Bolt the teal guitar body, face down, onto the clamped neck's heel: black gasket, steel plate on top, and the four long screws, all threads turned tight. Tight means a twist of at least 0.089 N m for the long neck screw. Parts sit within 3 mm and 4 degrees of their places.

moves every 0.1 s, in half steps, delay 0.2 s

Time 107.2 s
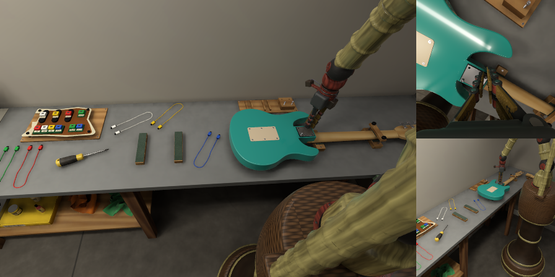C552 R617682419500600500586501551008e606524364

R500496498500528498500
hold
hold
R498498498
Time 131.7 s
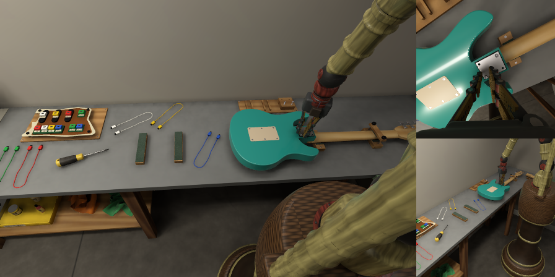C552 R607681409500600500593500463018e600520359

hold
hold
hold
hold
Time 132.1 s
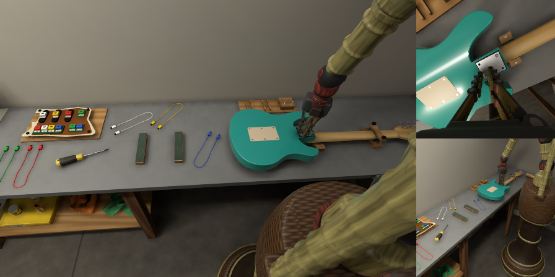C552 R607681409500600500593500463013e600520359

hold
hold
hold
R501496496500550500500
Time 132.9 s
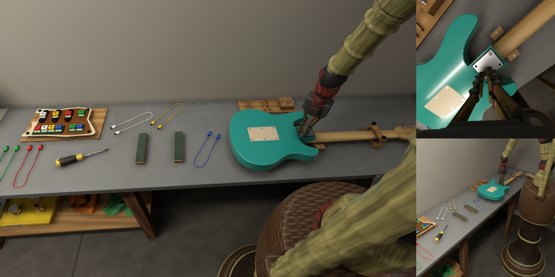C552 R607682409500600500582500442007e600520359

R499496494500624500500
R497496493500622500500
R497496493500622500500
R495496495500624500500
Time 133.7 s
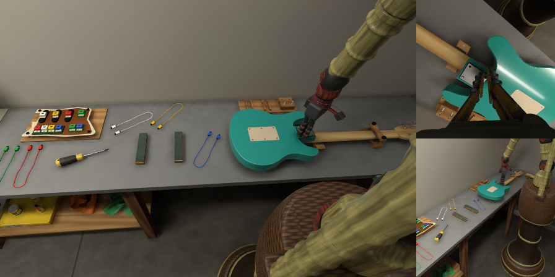C552 R607682406500600500418500442007e600520358

R494496501502622502500
R494496501502622500500
R495496503500624500500
R495496503500624500500
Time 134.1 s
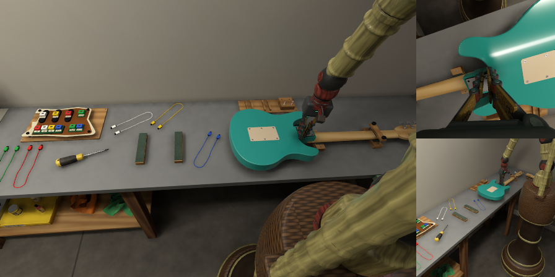C552 R606682406500600500404500528007e600520358

R497496506502622500500
R497496506502622500500
R499496506502622500500
R501496504500622498500
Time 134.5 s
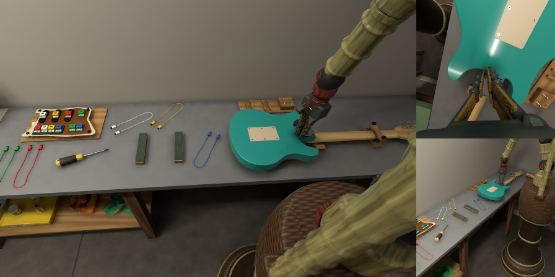C552 R605682407500600499462500593007e599520359

R501496504500622498500
R503496505500622498500
R504496503502622500500
R506496501502622500500
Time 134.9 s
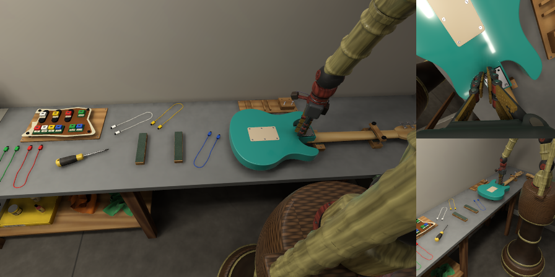C552 R605682408500600500549500587007e599520359

R506496501500614498510
R502496498500572498500
R500496498500528500500
hold
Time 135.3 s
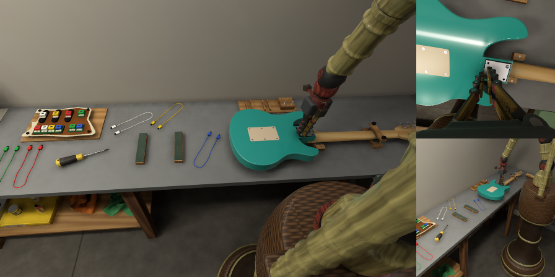C552 R606682409500600500598500518007e600521360

hold
hold
R500496498500490500500
R499490494500450500500
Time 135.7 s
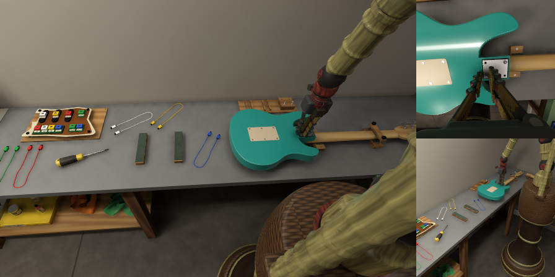C552 R606682409499600500600501506018e600521360

R498486491500406500500
R498488491502382500500
R497494493502378500500
R499498494500378500500
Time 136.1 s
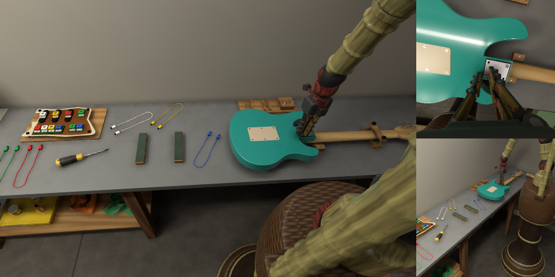C552 R606681409500600500592500540018e599520359

R499498496500378500500
R501496496500378500500
R501496494500378500500
R502496492500378500500
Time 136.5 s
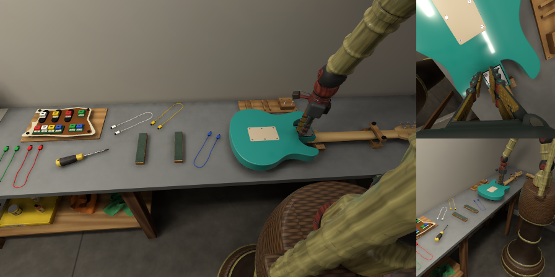C552 R605680408500600500526500597018e599519358

R503498494500378500500
R503498496500376500500
R505498497500376502500
R505496497500378502500
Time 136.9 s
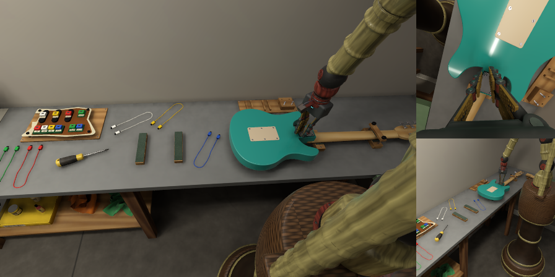C552 R606680407500600500441500580018e599519357

R505496497500378500500
R504496499500378500500
R502496498500378500500
R504498501502378500500
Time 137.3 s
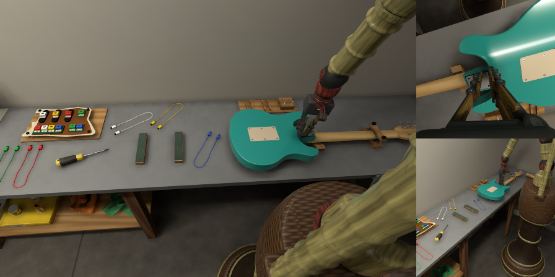C552 R606680407500600500400500503018e600519357

R502498500502378500500
R502496502500378500500
R502496502500376500500
R500498502500376500500
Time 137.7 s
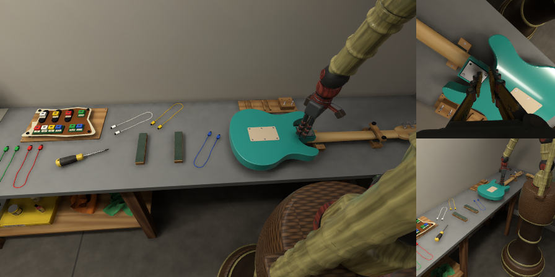C552 R607680407500600500435500424018e600519357

R500498502500378500500
R500500502502378500500
R500502502502378500500
R500506502500378500500
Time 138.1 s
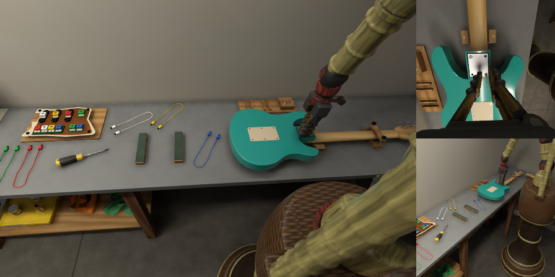C552 R607680408500600500509500400018e600519358

R497504504500386500483
R498502502500428500500
hold
R500496498500496500500
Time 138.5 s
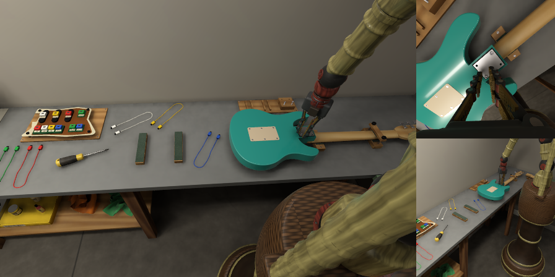C552 R607682409500600500583500444018e600521359

hold
Re504500511
R498496500
hold
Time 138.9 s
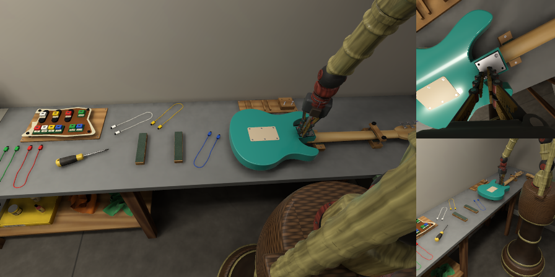C552 R607682409500600500593500463009e600521359

hold
hold
R500496498502550500500
R503496496502598500500
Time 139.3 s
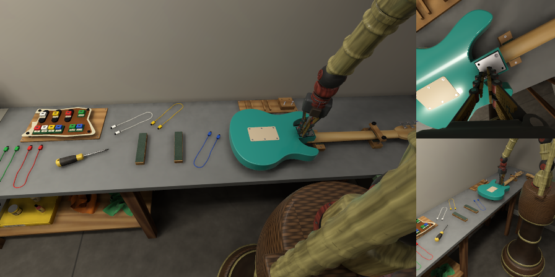C552 R607682409500600500593500463008e600521360

R503496494500620500500
R503496494500622500500
R501496494500622500500
R499496494500620500500
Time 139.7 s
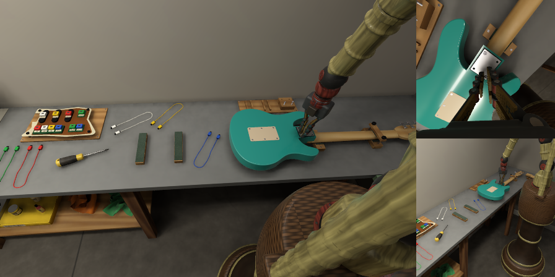C552 R608682408500600500559500420007e601521360

R497496493500620500500
R497496493500622500500
R495496495500622500500
R495494495500622500500
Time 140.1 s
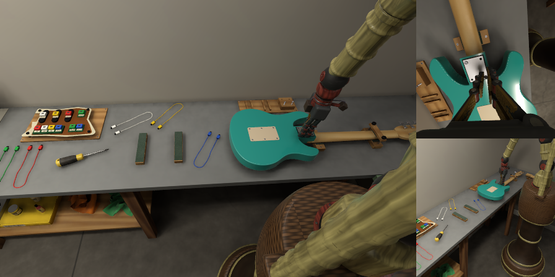C552 R608682407500600500477500403007e601520359

R494494497500622500500
R493494497500622500500
R492494498500620500500
R494494501502620500500
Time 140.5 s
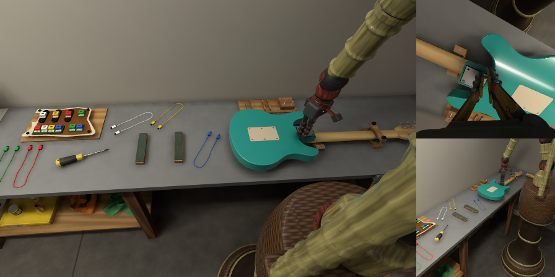C552 R607682406500600500410500457007e600520359

R494494501502620500500
R493494503502622500500
R495494503502620500500
R495494503500620500500
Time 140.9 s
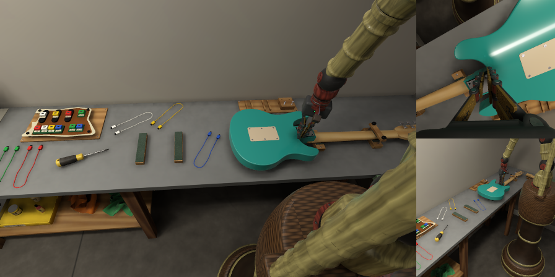C552 R606682406500600500409500542007e599520359

R497494506500620500500
R499494506500620500500
R499494506502620500500
R501494504502620500500
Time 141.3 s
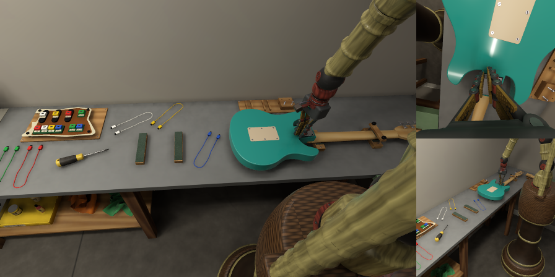C552 R605682407500600500464500593008e599520359

R503494505500620500500
R504494503500620500500
R504494503500620498500
R506494501500612498500
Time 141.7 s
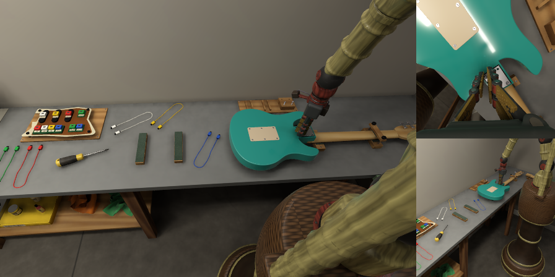C552 R605682408499600500558500581008e599521360

R504496499500570500500
R501496496500528500500
hold
hold
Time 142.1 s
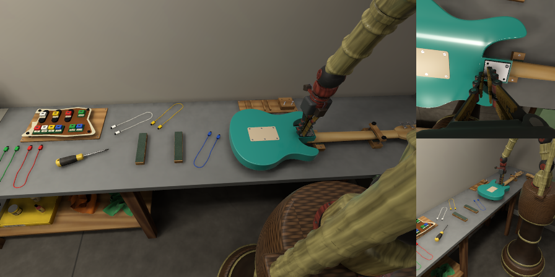C552 R606682409500600500598500521008e600521360

R499496496500500500510
hold
hold
hold
hold
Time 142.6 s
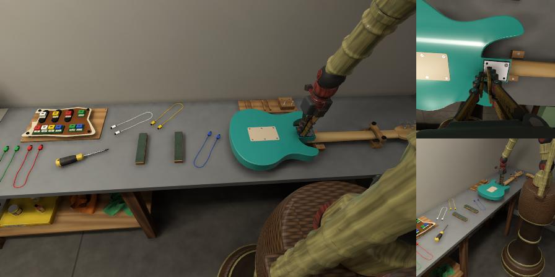C552 R606682409500600501598500519007e600521360

hold
R500494498500498500500
R500482498500494500500
R500466500500484500500
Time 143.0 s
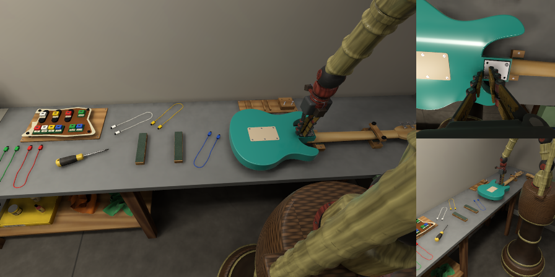C552 R606682409500600500598500519017e600521360

R501456504500454500500
R500456510500422500503
R501472529500404500500
R500488545500398500505
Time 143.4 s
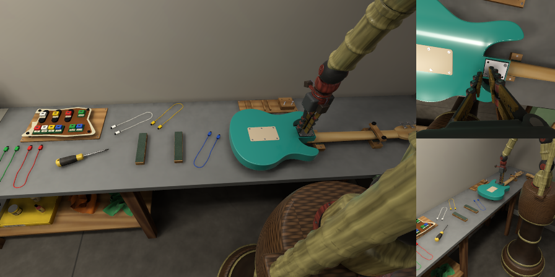C552 R606676409500600500594500535017e599517357

R500498553500394500500
R502498555500394502507
R502496553500394502500
R500496551500394500503
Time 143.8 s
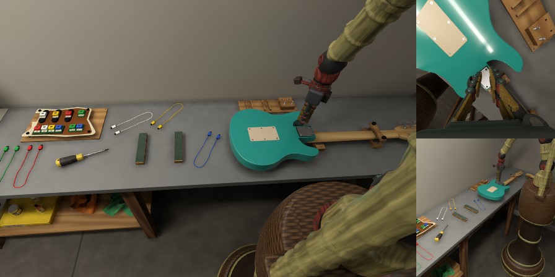C552 R606673418500600500546500589022e599518359

R500496551502394500500
R500498553502394500500
R500498553502394500500
R500498555502396500504
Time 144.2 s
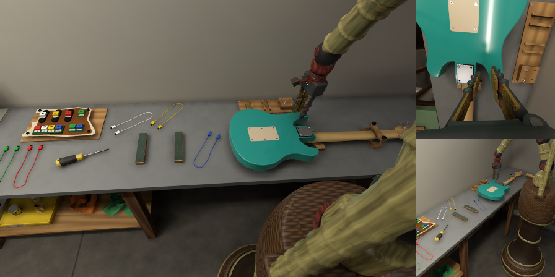C552 R606673430500600500471500596028e599522365

R500504555502404500500
R499510559504414499500
R498516563508430500500
R496522564511442498500
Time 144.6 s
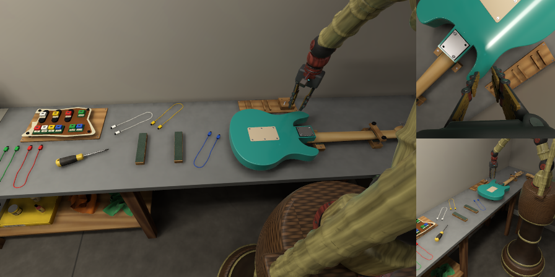C552 R606674442500600500413500550032e599528370

R495528566511454498500
R493528566511462498500
R494524552510472500500
R496514534508480500500
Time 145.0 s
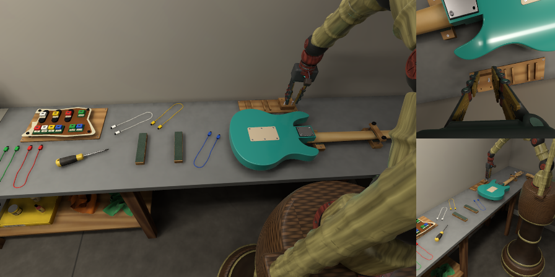C552 R605678454500600505401500511032e598536377

R499504514
hold
R500496498502500500500
R500496498
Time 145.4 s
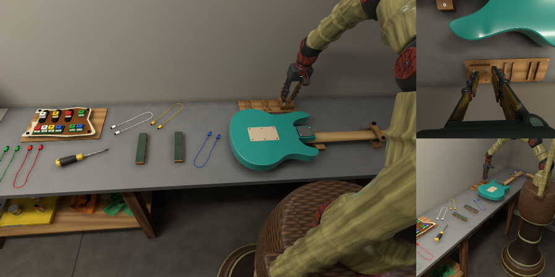C552 R604683465499600510400500491032e598542381

hold
hold
hold
hold
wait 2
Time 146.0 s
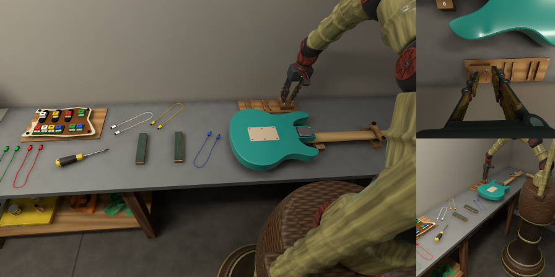C552 R604683465499599510400500491032e598542381

R498508498500500500492
R498518498500500500486
R499524496
R500522498
R501520496
R500514498
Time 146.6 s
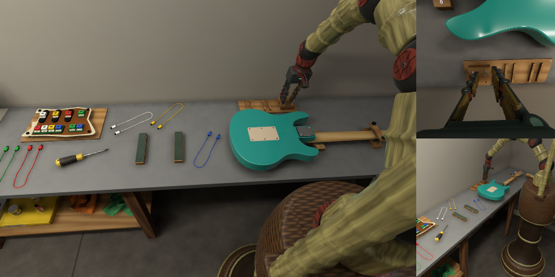C552 R604687465499599510400500491032e598545382

R500506498502500500500
hold
hold
R500496498500500500482
